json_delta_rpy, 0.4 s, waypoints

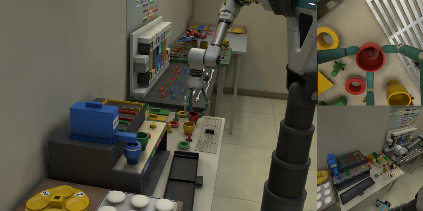R 256 -466 46, 0 0 -100, -4 100 0, 48, tips 0 -29 198, 27 16 199, -26 16 199. Base. Camera 765 1079 742, -20 -91 -37, -98 20 3

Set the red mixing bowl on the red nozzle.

{"arm": {"position": {"x": 4.8, "y": 6.7, "z": 35.6}, "grip": 0.19, "thumb": {"thumb_x": 0.0, "thumb_y": 17.7, "thumb_z": -4.5}, "index": {"index_x": -23.7, "index_y": -13.9, "index_z": -7.6}, "middle": {"middle_x": 23.6, "middle_y": -14.0, "middle_z": -7.4}}}
